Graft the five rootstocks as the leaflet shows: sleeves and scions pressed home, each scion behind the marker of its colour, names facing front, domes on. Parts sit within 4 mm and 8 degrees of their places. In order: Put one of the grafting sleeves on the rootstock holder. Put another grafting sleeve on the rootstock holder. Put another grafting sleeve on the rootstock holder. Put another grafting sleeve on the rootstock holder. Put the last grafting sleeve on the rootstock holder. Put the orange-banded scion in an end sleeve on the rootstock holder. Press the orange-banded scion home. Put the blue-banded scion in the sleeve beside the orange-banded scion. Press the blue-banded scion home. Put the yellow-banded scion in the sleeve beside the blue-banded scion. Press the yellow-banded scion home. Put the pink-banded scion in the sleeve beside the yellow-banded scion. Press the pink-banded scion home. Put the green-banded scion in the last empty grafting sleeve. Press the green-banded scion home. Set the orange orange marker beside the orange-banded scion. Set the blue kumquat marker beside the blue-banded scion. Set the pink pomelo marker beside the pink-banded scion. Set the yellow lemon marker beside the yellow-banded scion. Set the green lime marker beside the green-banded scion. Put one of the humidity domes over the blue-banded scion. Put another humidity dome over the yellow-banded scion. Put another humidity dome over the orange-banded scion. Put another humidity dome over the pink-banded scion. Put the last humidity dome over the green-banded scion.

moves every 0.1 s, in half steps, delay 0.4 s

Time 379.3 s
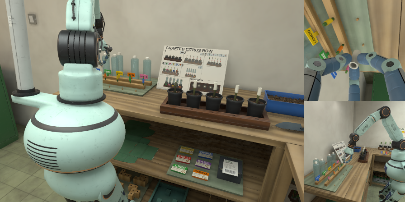C522 R433569571501595531408513462011t500487646i512507646m488507646e442452488

R591484447496520499500
R588484447497520500500
R590482445497518500500
R590480445496518499500
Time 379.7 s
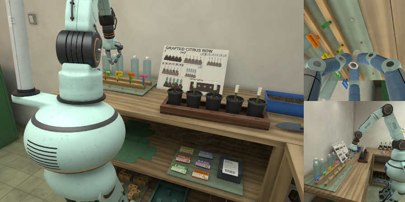C522 R453565559504596528404512474011t500487646i512507646m488507646e450446478

R588478447496520499500
R588478447497520500500
R590478448498518499500
R588480447497518497500
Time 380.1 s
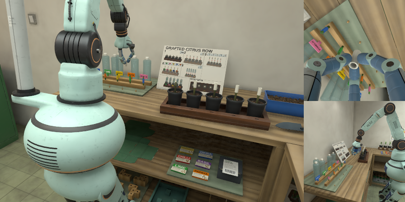C522 R472561548507596525401511488011t500487646i512507646m488507646e455442469

R588482447497518497500
R590484445497516497500
R590490448498516499500
R591496447498516499500
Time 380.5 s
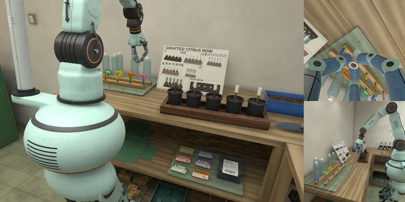C522 R492557536510597523401510502011t500487646i512507646m488507646e458439462

R591506447498514499500
R590516445497514497500
R584528448497512497500
R575538456498510499500
